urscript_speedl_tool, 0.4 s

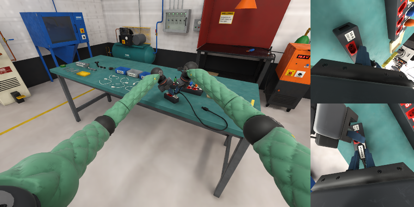R 162 475 882, -27 90 33, 78 0 62, 18. L 134 518 921, 59 80 10, 79 -60 12, 0. Camera 573, 0 55 83, 100 0 0

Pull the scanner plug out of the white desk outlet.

speedl(in_tool([0.000, -0.003, 0.001, 0.00, 0.00, 0.00]), a=5) # right
rq_move(255) # right
speedl(in_tool([0.000, 0.000, 0.000, 0.00, 0.00, 0.00]), a=5) # left
rq_move(255) # left
